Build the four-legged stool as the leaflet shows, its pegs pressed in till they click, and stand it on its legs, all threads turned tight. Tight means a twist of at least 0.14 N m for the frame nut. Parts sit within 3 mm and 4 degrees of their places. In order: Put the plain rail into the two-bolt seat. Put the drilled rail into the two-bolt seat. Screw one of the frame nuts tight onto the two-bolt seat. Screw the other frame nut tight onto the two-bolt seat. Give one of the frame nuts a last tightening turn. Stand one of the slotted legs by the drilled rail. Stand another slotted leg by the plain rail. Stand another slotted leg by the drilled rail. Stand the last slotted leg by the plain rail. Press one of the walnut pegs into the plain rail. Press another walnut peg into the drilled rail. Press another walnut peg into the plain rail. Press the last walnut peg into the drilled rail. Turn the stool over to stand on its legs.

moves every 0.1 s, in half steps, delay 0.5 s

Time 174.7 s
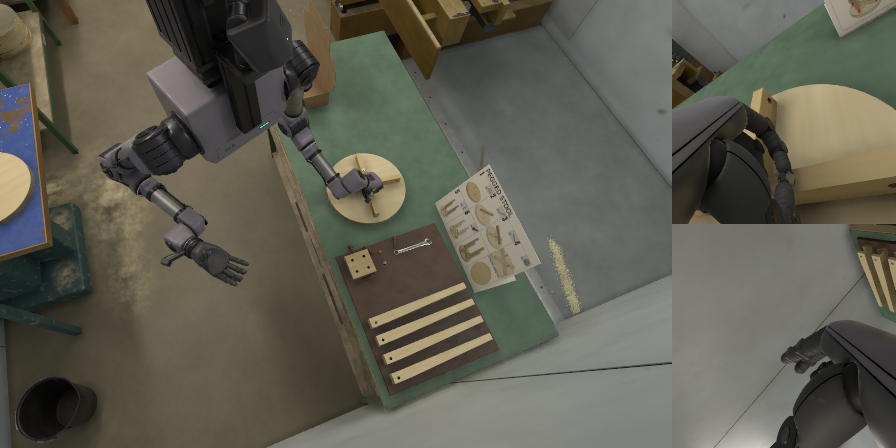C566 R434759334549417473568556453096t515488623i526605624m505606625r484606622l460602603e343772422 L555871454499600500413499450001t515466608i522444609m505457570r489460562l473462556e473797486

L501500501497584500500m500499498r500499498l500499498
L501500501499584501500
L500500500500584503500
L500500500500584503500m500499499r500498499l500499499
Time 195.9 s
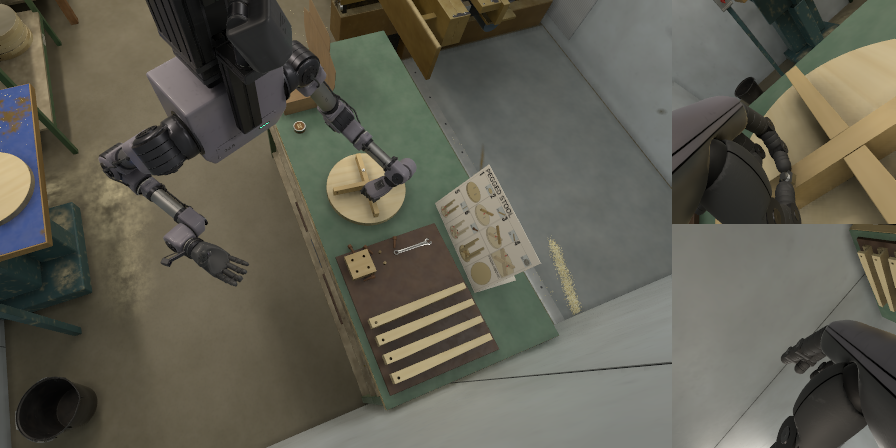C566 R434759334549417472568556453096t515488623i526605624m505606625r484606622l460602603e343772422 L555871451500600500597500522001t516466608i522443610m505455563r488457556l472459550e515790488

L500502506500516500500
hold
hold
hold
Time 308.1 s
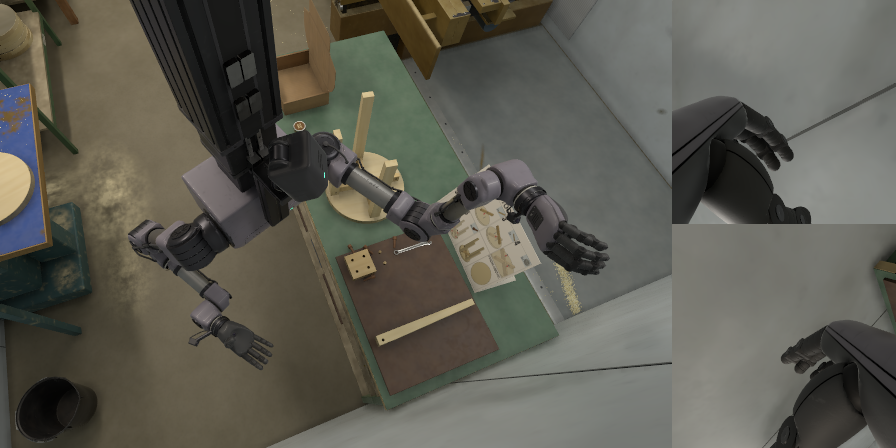C566 R452792283549417472568556452096t515488623i526605624m505606625r484606622l460602603e362804372 L626666315585484449553532578044t515483624i523424625m505423625r487423622l466423609e571753369

L492608500511502537500
L492608500511502537500
L492610500511502537500
L493608498512502536500
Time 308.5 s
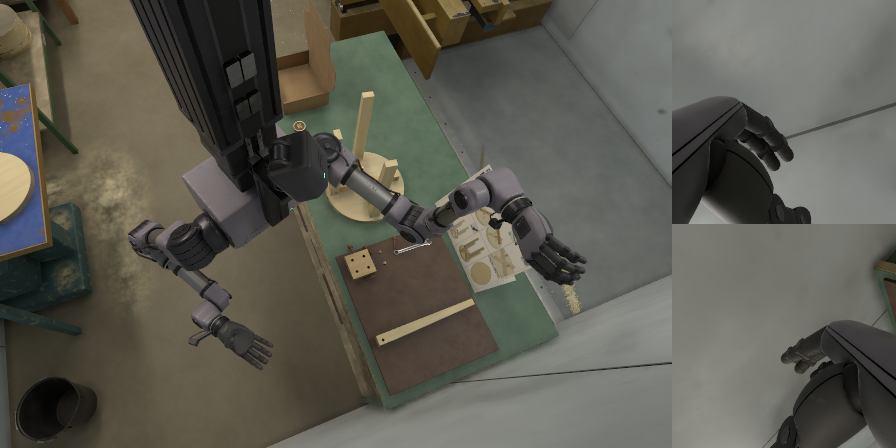C566 R452792283549417472568556452096t515488623i526605624m505606625r484606622l460602603e362804372 L625686315584506447548538579044t515483624i523424625m505423625r487423622l466423609e571763371

L492610500514502537500
L492610500512500538500
L492610500511500537500
L492612500511500537500
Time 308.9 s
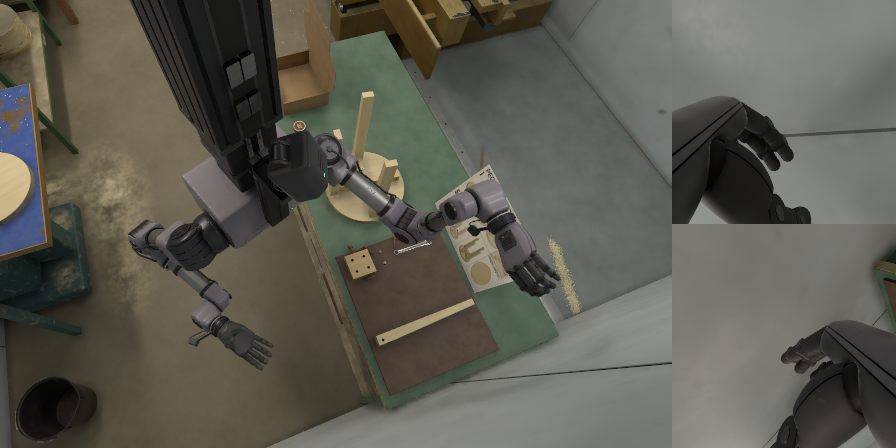C566 R452792283549417472568556452096t515488623i526605624m505606625r484606622l460602603e362804372 L623711315578533447537544582044t515483624i523424625m505423625r487423622l466423609e569776375

L490610501511500537500
L490610501512498538500
L490610501511498537500
L489610500511498537500
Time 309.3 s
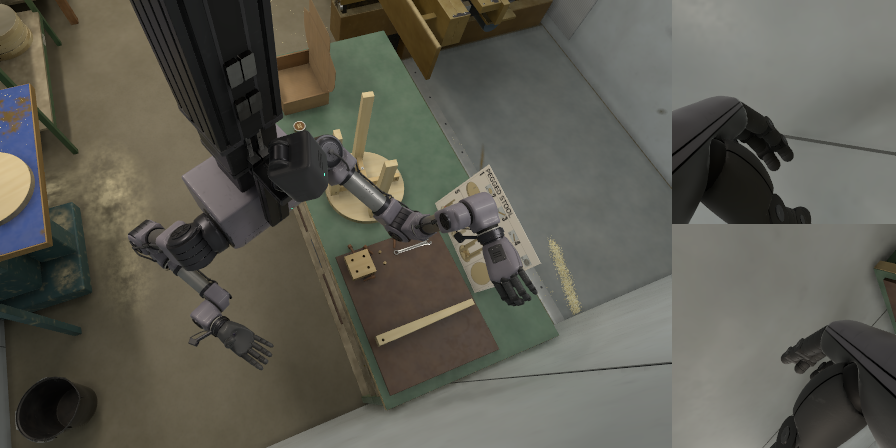C566 R452792283549417472568556452096t515488623i526605624m505606625r484606622l460602603e362804372 L620736315565557451525545586044t515483624i523424625m505423625r487423622l466423609e567787381

L489612500511498537500
L489610500511498537500
L489608503511498537500
L487612504511498537500
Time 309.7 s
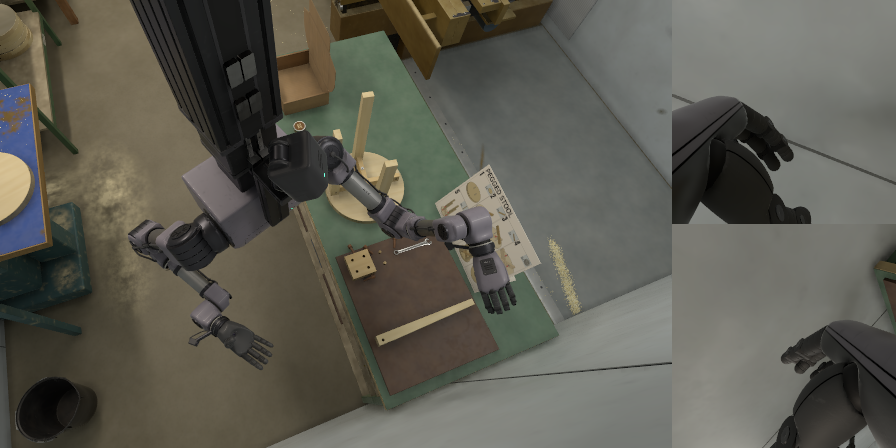C566 R452792283549417472568556452096t515488623i526605624m505606625r484606622l460602603e362804372 L618759315549575456513544589044t515483624i523424625m505423625r487423622l466423609e563797388

L487614504511496537500
L487612504511496537500
L486612503509496536500
L484610504509496536500
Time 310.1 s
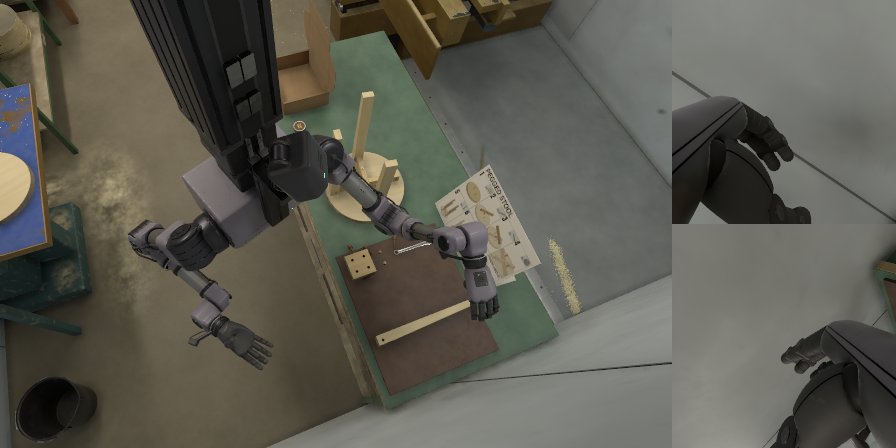C566 R452792283549417472568556452096t515488623i526605624m505606625r484606622l460602603e362804372 L614787315523590464499537593044t515483624i523424625m505423625r487423622l466423609e559804394

L484614507511494537500
L483614508511494534500
L482614507511492534500
L480614508509492536500
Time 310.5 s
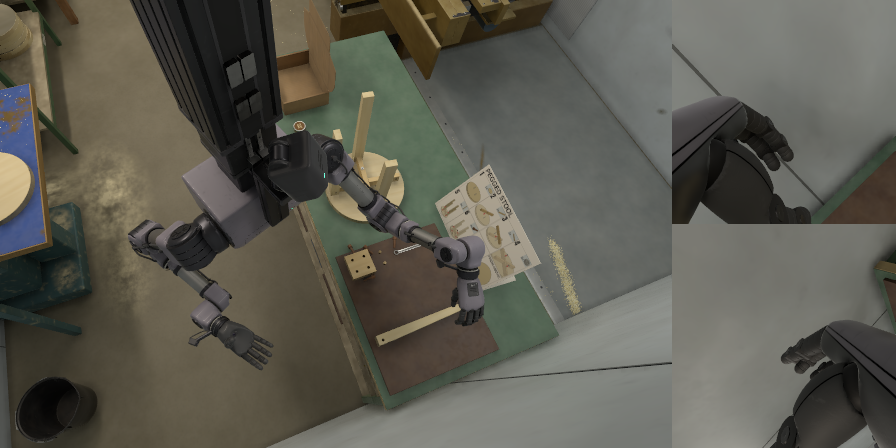C566 R452792283549417472568556452096t515488623i526605624m505606625r484606622l460602603e362804372 L610812317497596472487527595044t515483624i523424625m505423625r487423622l466423609e555809398

L480610508508492531500
L487598507507494521500
L493578504503496511500
L499546501501498504500
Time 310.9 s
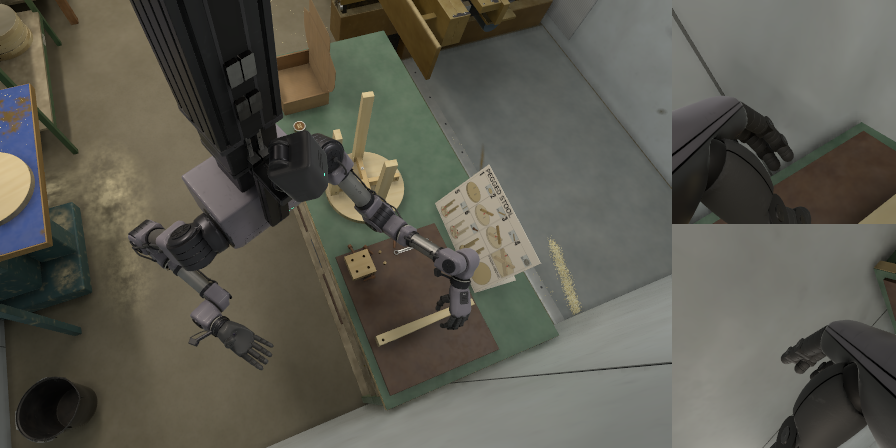C566 R452792283549417472568556452096t515488623i526605624m505606625r484606622l460602603e362804372 L605837318472594479477515596044t515483624i523424625m505423625r487423622l466423609e552812399

hold
hold
hold
hold
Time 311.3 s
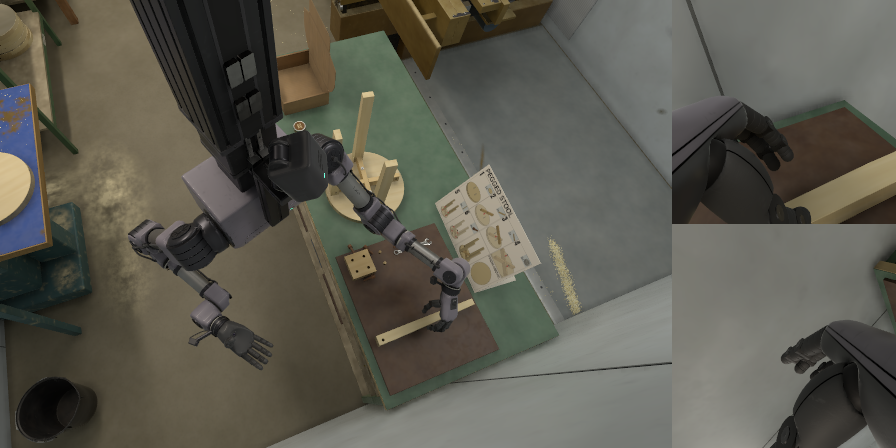C566 R452792283549417472568556452096t515488623i526605624m505606625r484606622l460602603e362804372 L601860320454587482470504595044t515483624i523424625m505423625r487423622l466423609e551812397

hold
hold
hold
hold
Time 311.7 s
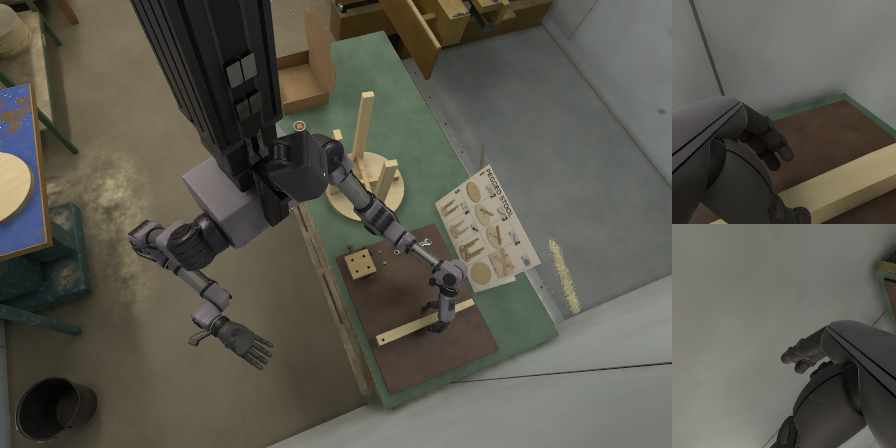C566 R452792283549417472568556452096t515488623i526605624m505606625r484606622l460602603e362804372 L601864320453587482470503595044t515483624i523424625m505423625r487423622l466423609e551812396

L499518501
L496538501
L497542500
L499540499
L500540500
L500536500
L500522500
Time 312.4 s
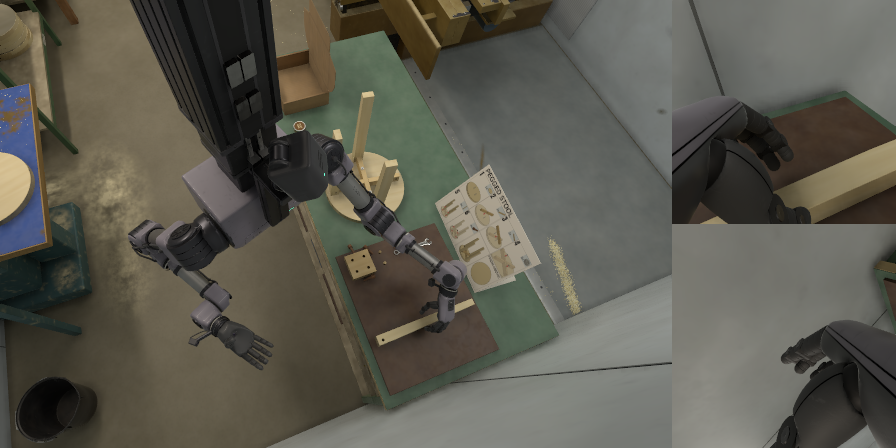C566 R452792283549417472568556452096t515488623i526605624m505606625r484606622l460602603e362804372 L601866320453587482470503595044t515483624i523424625m505423625r487423622l466423609e551812396

hold
hold
hold
Lt500497500i500503500m500504500r500504500l501504500
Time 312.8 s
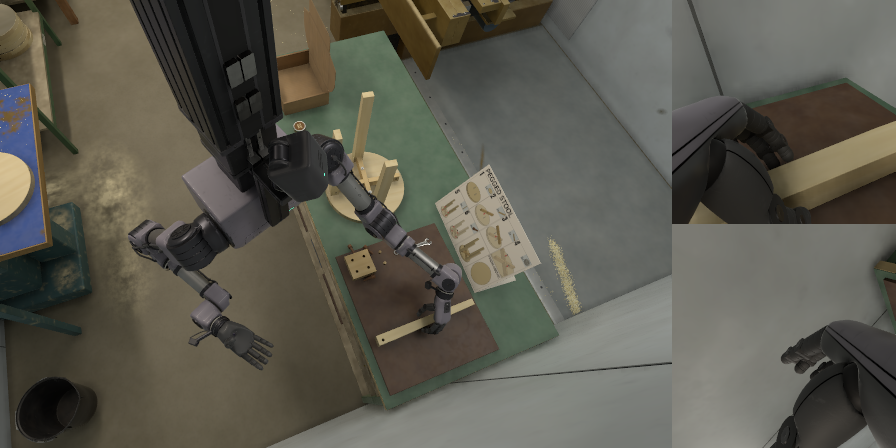C566 R452792283549417472568556452096t515488623i526605624m505606625r484606622l460602603e362804372 L600875320453586482470503595044t515483624i523424625m505423625r487423622l466423609e552810393

Lt500495500i500504500m500505500r500505500l501506500
Li500504500m500505500r500505500
Lt500496500i500504500m500505500r500505500l501505500
Lt500496500i500499500m500505500r500505500l501505500
Lt500496500m500501500r500505500l501505500
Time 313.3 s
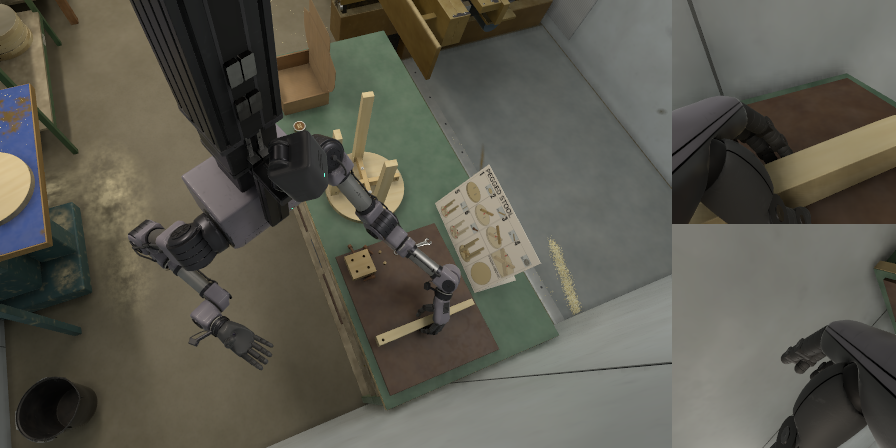C566 R452792283549417472568556452096t515488623i526605624m505606625r484606622l460602603e362804372 L600877320453587482470503595044t515483624i523424625m505423625r487423622l466423609e553809391

Lt500496500m500499500r500505500l501504500
Lt500496500r500505500l501504500
Lt500501500m500501500r500501500l500502500
Lt501487496i499507499m500505498r500501499l500498500
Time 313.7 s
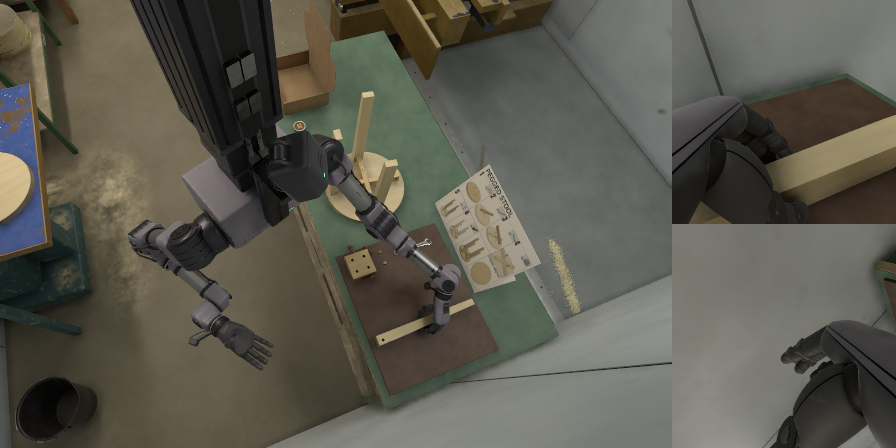C566 R452792283549417472568556452096t515488623i526605624m505606625r484606622l460602603e362804372 L600877320453587482470503595034t515478624i523428625m505429625r487430622l467430609e553809391

Lt503473490i499514497m500509497
Lt504464484i499518495m500511496r500504499
Lt504466486r501507498l500501500
Li499518495m500512496
Ll500502500
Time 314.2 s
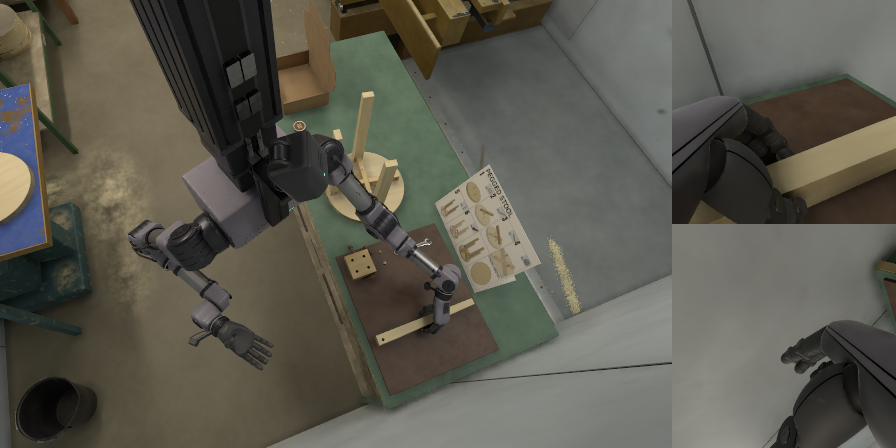C566 R452792283549417472568556452096t515488623i526605624m505606625r484606622l460602603e362804372 L600877320453587482470503595032t515475625i523426625m505429626r487433622l468436609e553809391

hold
hold
L501464499
L501426499499500499500
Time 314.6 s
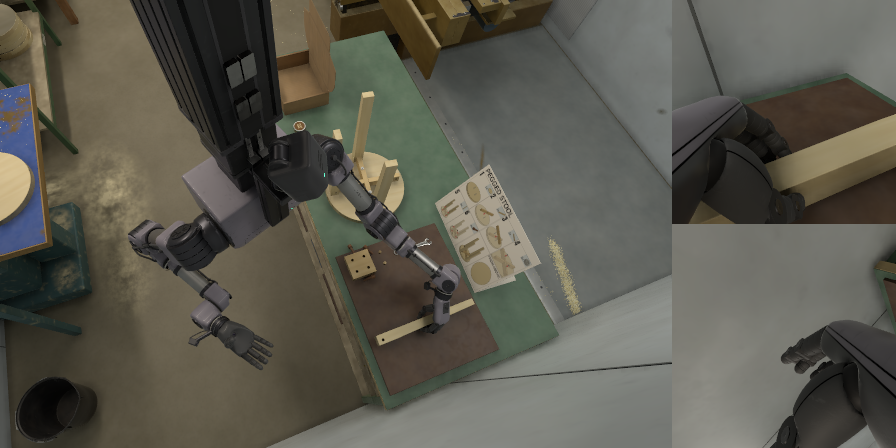C566 R452792283549417472568556452096t515488623i526605624m505606625r484606622l460602603e362804372 L600877320453587482470503595026t515471623i523429625m505431625r487432622l468433609e552809391

L506408500497502497500
L507406499494508494500
L514402495488516484500
L521396493479522476500
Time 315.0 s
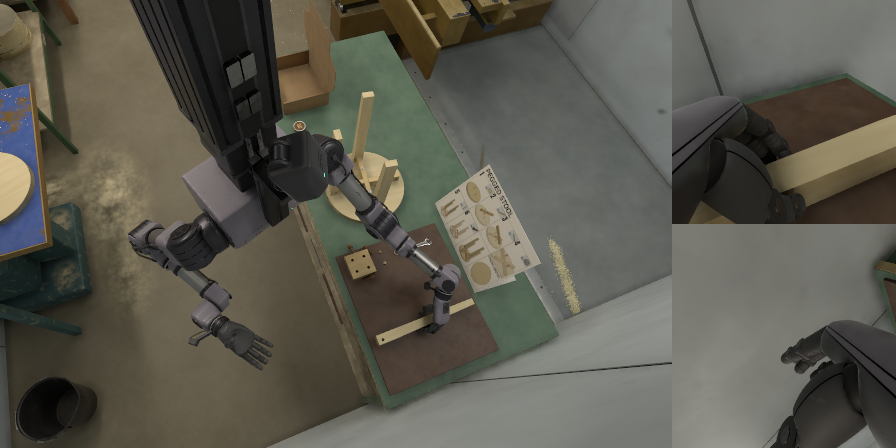C566 R452792283549417472568556452096t515488623i526605624m505606625r484606622l460602603e362804372 L600877320453587482470503595026t515472624i523430625m505431625r487433622l468435609e553809391

L524390493475526471500
L526390495476528470500
L524394493476526470500
L523394495476526470500
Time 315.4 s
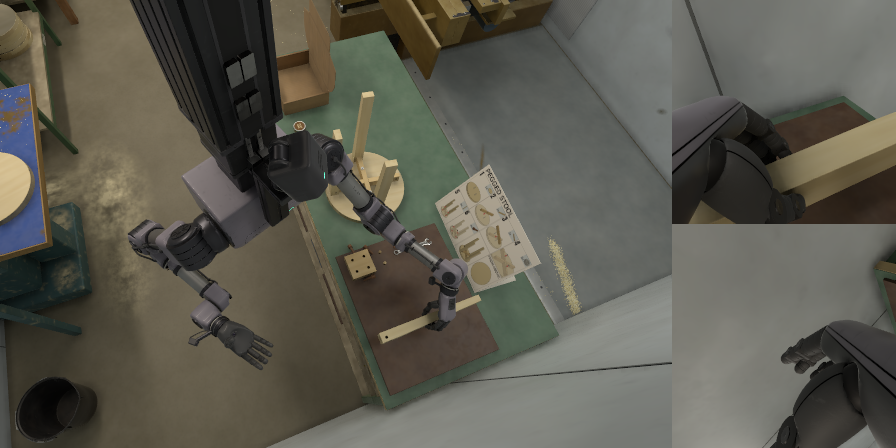C566 R452792283549417472568556452096t515488623i526605624m505606625r484606622l460602603e362804372 L601859320455588481472506596026t515472624i523430625m505431625r487433622l468435609e551812398

L521390496476526467500
L520392497476524467500
L520392497475524469500
L520394497475524469500
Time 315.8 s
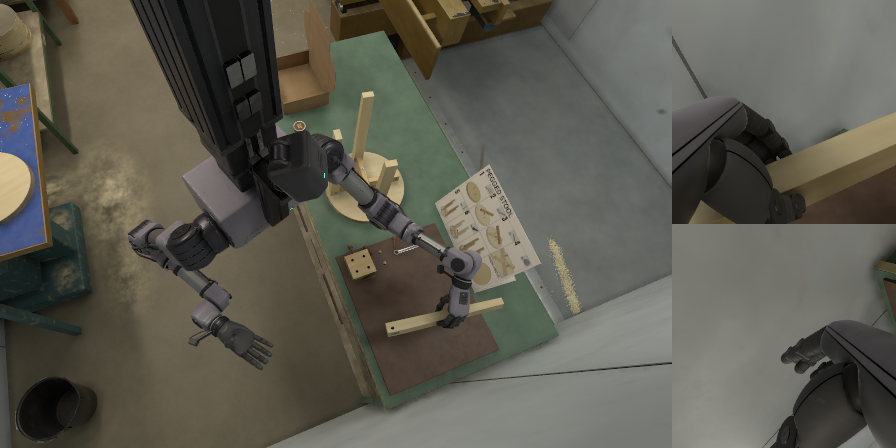C566 R452792283549417472568556452096t515488623i526605624m505606625r484606622l460602603e362804372 L606836319471592473494526596026t515472624i523430625m505431625r487433622l468435609e556809401

L518392499475522466500
L517396500476522467500
L517394500474522467500
L517394500474520467500
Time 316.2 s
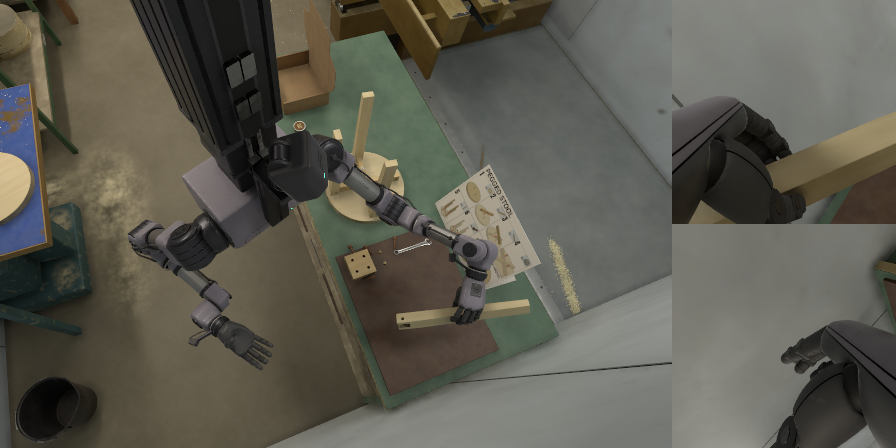C566 R452792283549417472568556452096t515488623i526605624m505606625r484606622l460602603e362804372 L611812317487591461521541589026t515472624i523430625m505432625r487433622l468435609e564802402

L516392502475520466500
L516394502475520466500
L514394500472518466500t502466485i499516495l500499500
L513396502472518466500
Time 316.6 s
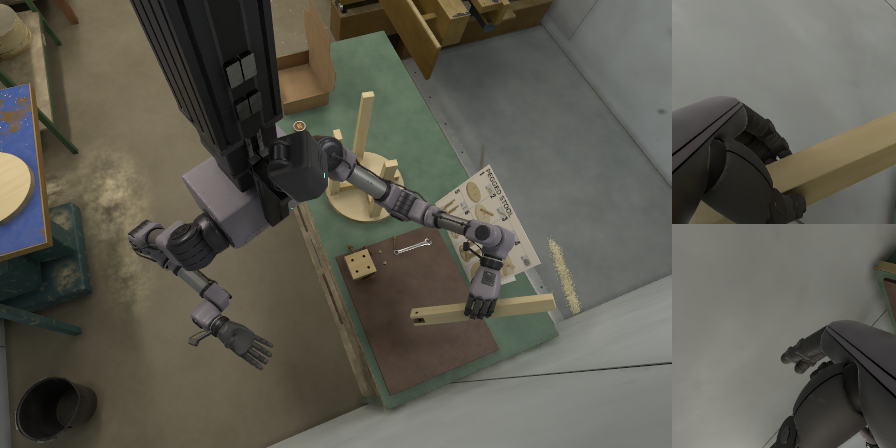C566 R452792283549417472568556452096t515488623i526605624m505606625r484606622l460602603e362804372 L616789316502584445547547574026t516472624i523430625m505432625r488434622l468435609e571793402

L513396504472518466500
L513396504472516466500
L511396503472514466500
L510396504472514466500
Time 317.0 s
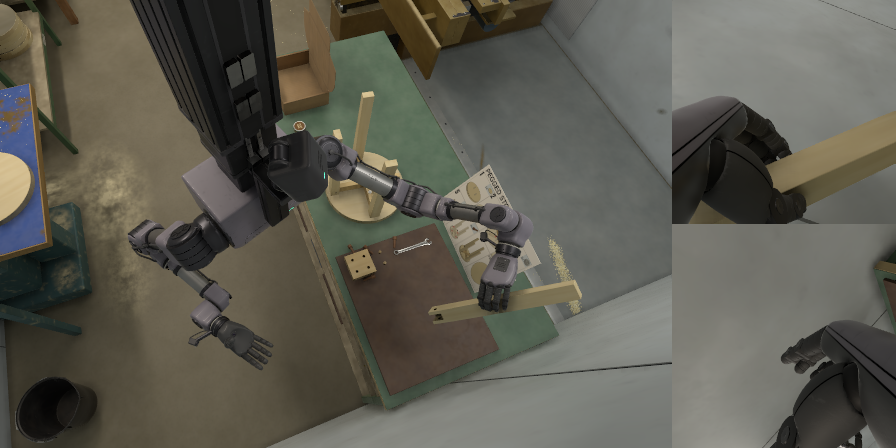C566 R452792283549417472568556452096t515488623i526605624m505606625r484606622l460602603e362804372 L620765316512570429570545556026t516472624i523430625m505432625r488434622l468435609e577782401

L510398504471514464500
L508404506472514466500
L504440501483508480500
hold
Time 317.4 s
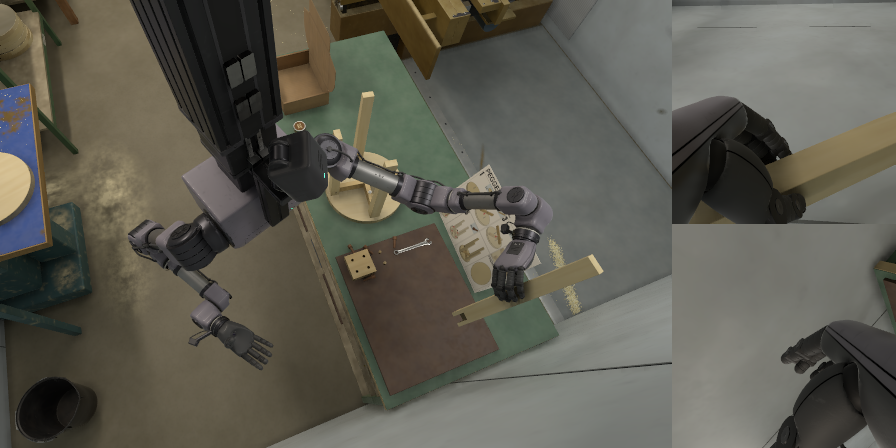C566 R452792283549417472568556452096t515488623i526605624m505606625r484606622l460602603e362804372 L623741316517548414587534537026t515472624i523430625m505432625r488434622l468434609e581769398

hold
hold
L501498501 B499500500
B496503500
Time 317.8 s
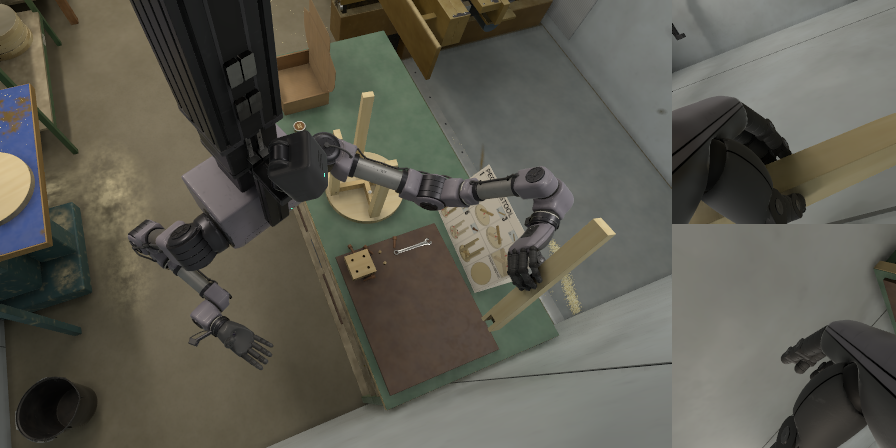C566 R452792283549417472568556452096t515488623i526605624m505606625r484606622l460602603e362804372 L625718317517524404597515521026t515472624i523430625m505432625r488434622l468434609e583754394

B491507500
B485512500
B478517501
B472521501
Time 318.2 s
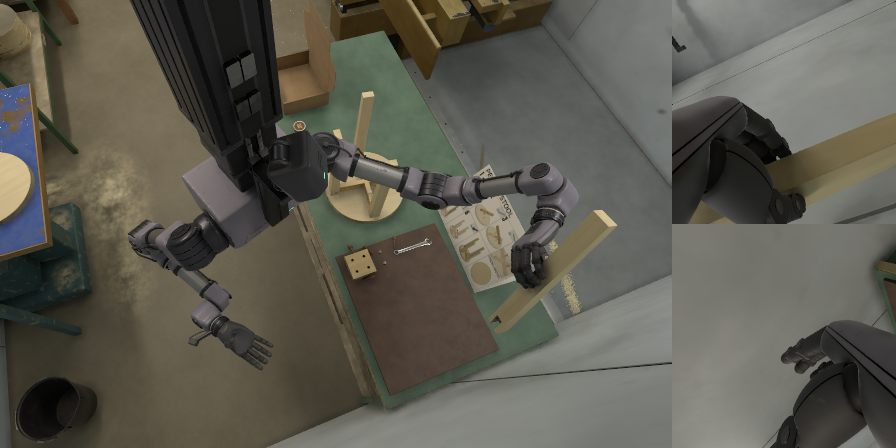C566 R452792283549417472568556452096t515488623i526605624m505606625r484606622l460602603e362804372 L625715317517521404597513520026t515472624i523430625m505432625r487434622l468434609e583752394

B466525500
B462529500
B457533501
L501498501499500499500 B454536501
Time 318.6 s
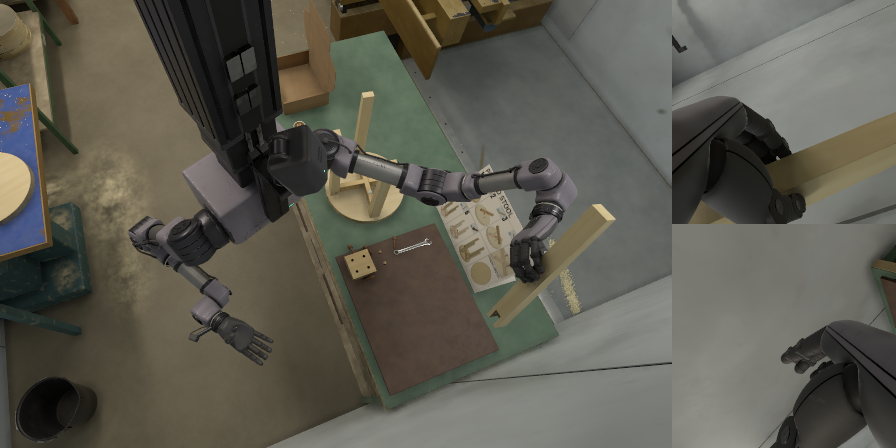C566 R452792287549417472568556452096t515488623i526605624m505606625r484606622l460602603e362804376 L625715321517521404597513520026t515472624i523430625m505432625r487434622l468434609e583752398

B450538500
B448539500
Lt501467486l500501500 B445541501
B445543501
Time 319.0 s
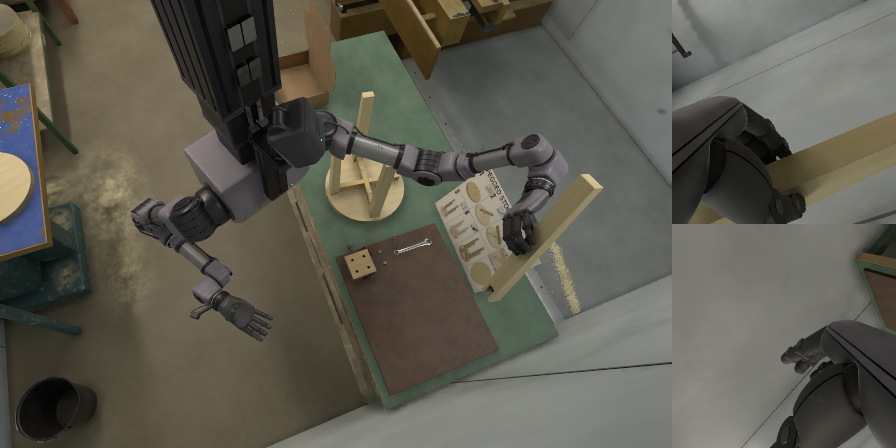C566 R450792305549417472568556452096t515488623i526605624m505606625r484606622l460602603e360804394 L623715339517521404597513520026t515472624i523430625m505432625r487434622l468434609e581752417

B446542501
L500498497 B446541501
B446541501
B448540500
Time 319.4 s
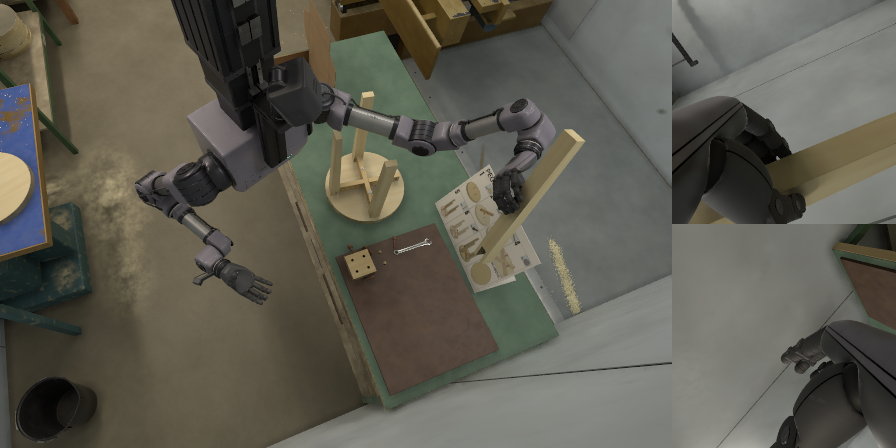C566 R448792333549417472568556452096t515488623i526605624m505606625r484606622l460602603e358804421 L621715367517521404597513520026t515472624i523430625m505432625r487434622l468434609e579752444

B451538500
B456534501
B459531501
B464527500
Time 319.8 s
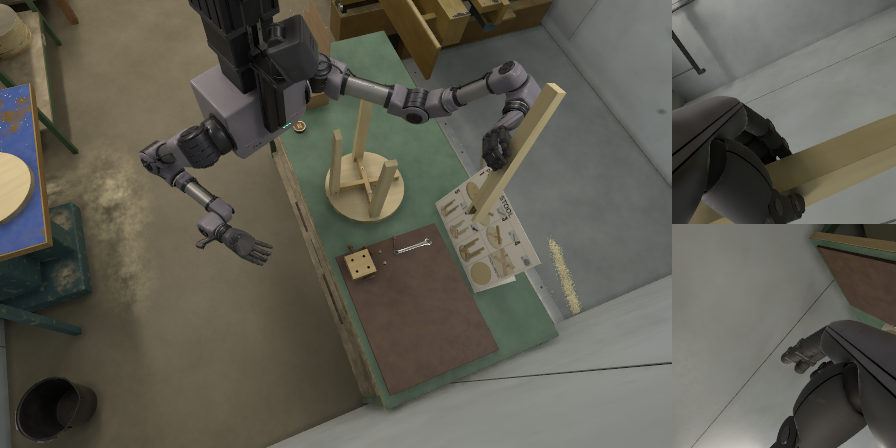C566 R446792363549417472568556453096t515488623i526605624m505606625r484606622l460602603e355804451 L619715398517521404597513520026t515472624i523430624m505431625r487433622l468435609e576753475

B468524500
B474520500
B480515500
L500498497500500500500 B487510500
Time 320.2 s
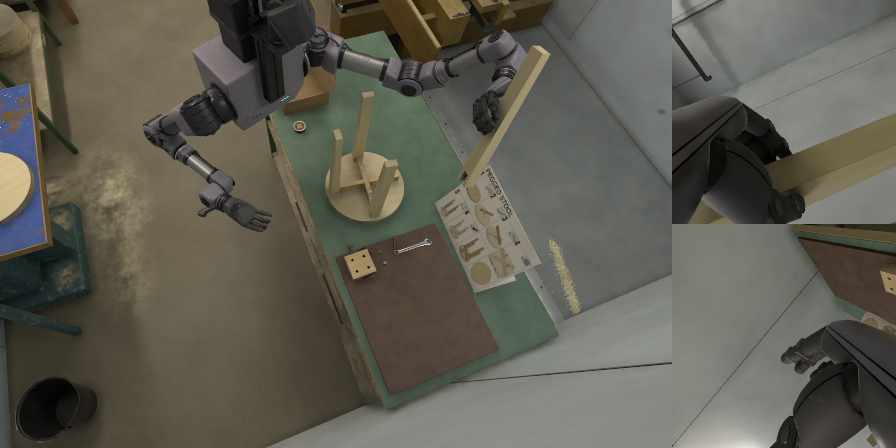C566 R443792391549417472568556453096t515488623i526605624m505606625r484606622l460602603e353804479 L616715426518521404597513520026t515472624i523430624m505431625r487433622l468435609e574753503

B493506500
L500498500
hold
hold
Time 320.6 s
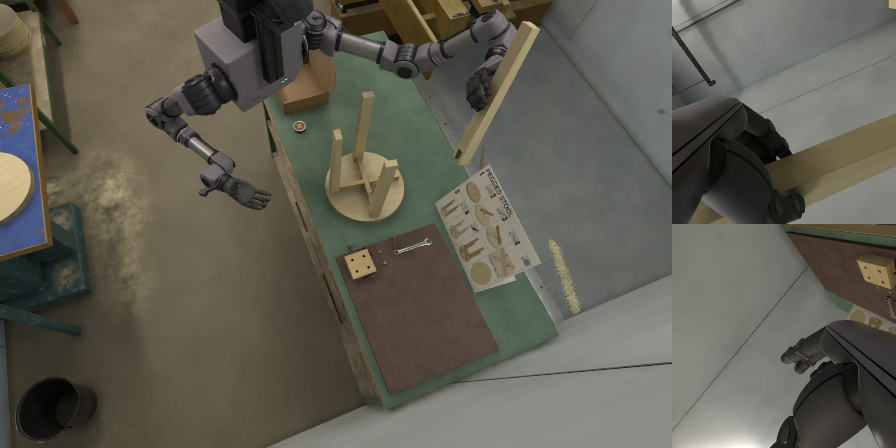C566 R442792409549417472568556453096t515488623i526605624m505606625r484606622l460602603e351804497 L614715444518521404597513521026t515472624i523430624m505431625r487433622l468435609e572753521

hold
hold
hold
L491546508507502499500
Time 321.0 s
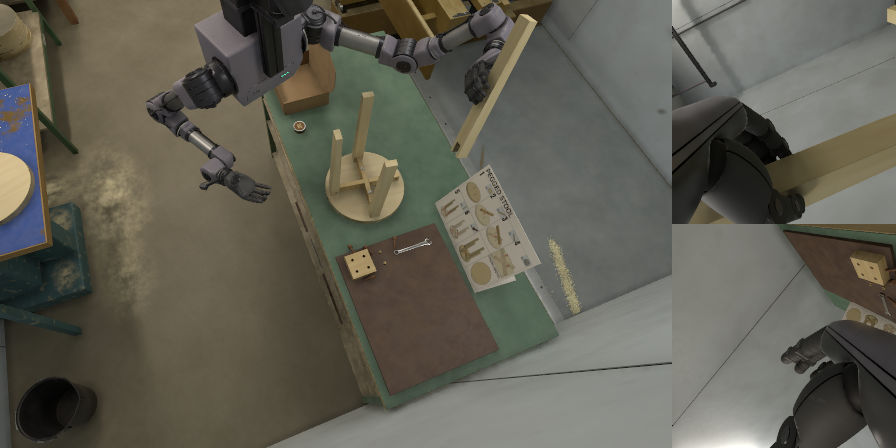C566 R441792414549417472568556453096t515488623i526605624m505606625r484606622l460602603e351804502 L614715449518521404597513521026t515472624i523430624m505431625r487433622l468435609e572753526

L480594517517502497500
L476612521520502497500
L476608521517504497500
L476606521517504497500
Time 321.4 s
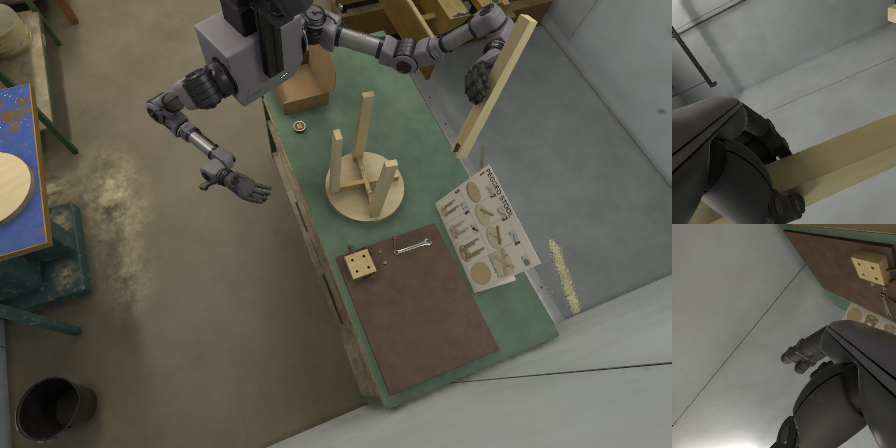C566 R441792413549417472568556453096t515488623i526605624m505606625r484606622l460602603e351804501 L614715449518521404597513521026t515472624i523430624m505431625r487433622l468435609e572753525

L473608521518504499500
L471610522518502499500
L473606521517502497500
L471608522518502496500
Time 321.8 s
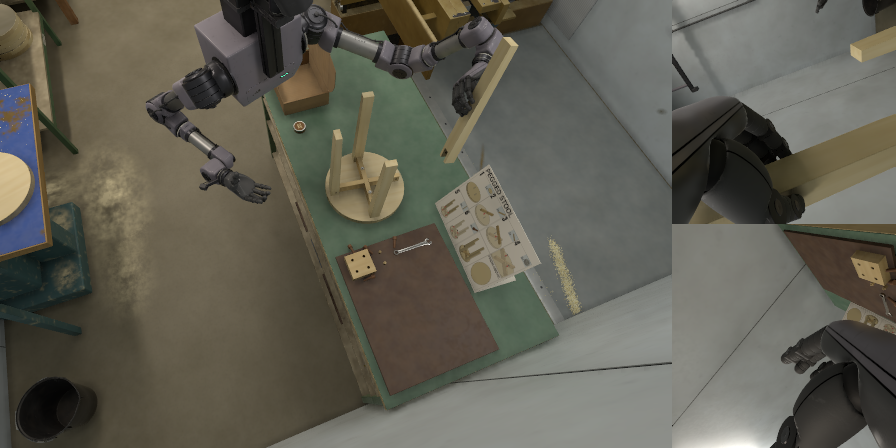C566 R441792413549417472568556453096t515488623i526605624m505606625r484606622l460602603e351804501 L610735452517531407597508521026t515472624i523430624m505431625r487433622l468435609e571765531

L471604522517502497500t503467486
L471608525518502499500
L470608524518502499500
L470604524516500499500
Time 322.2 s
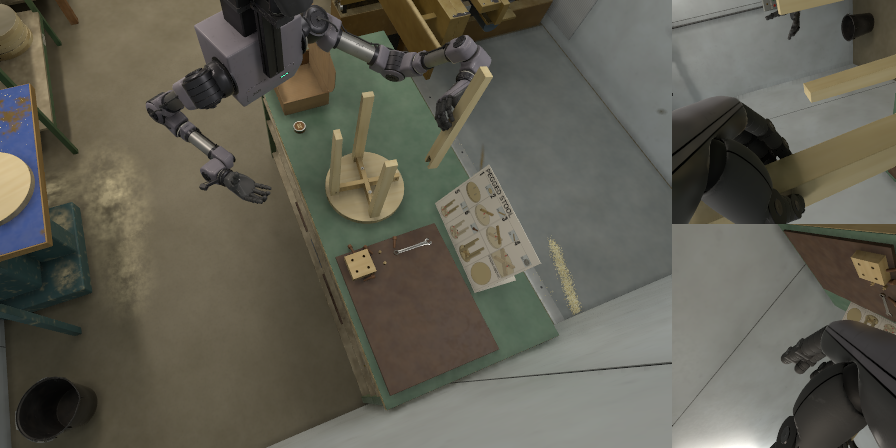C566 R441792413549417472568556453096t515488623i526605624m505606625r484606622l460602603e351804501 L604760457516543411598504520026t515472624i523430624m505431625r487433622l468435609e568780541

L470602524516500499500
L470606526516500499500
L469602525514500497500
L479584518510500499500
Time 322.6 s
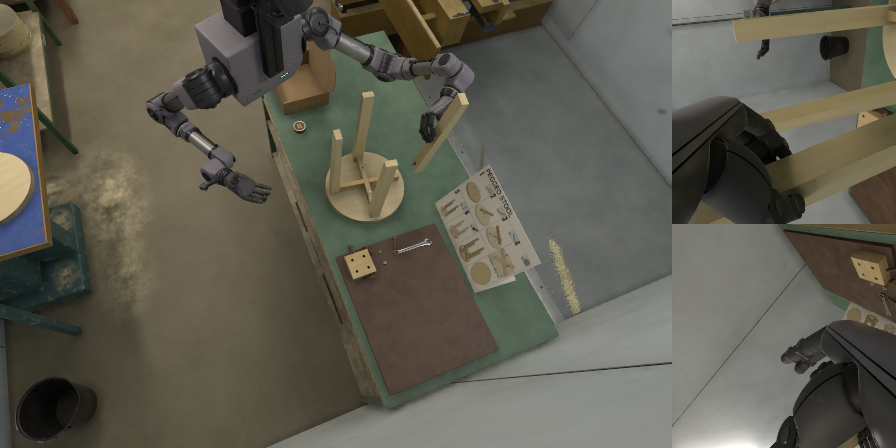C566 R441792413549417472568556453096t515488623i526605624m505606625r484606622l460602603e351804501 L597784462516555418598500519026t515472624i523430624m505431625r487433622l468435609e562791551

L491564511506498500500
L498536507
hold
hold
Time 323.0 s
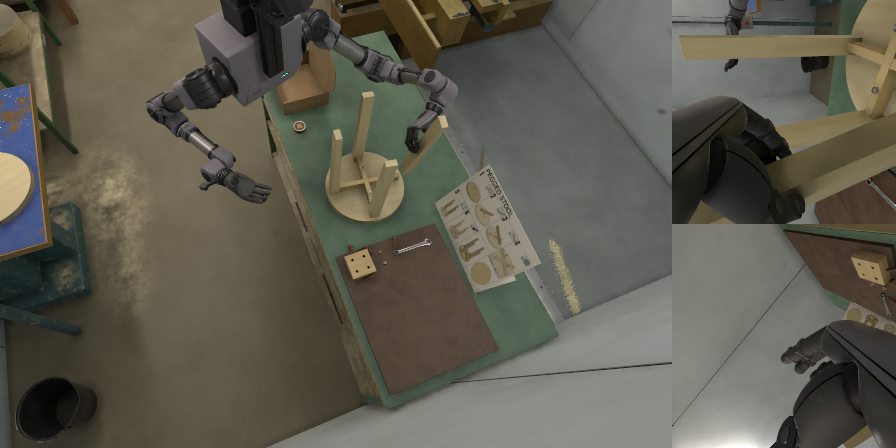C566 R441792413549417472568556453096t515488623i526605624m505606625r484606622l460602603e351804501 L590809468517564425598496519026t515472624i523430624m505431625r487433622l468435609e555801559

hold
hold
hold
L501498499
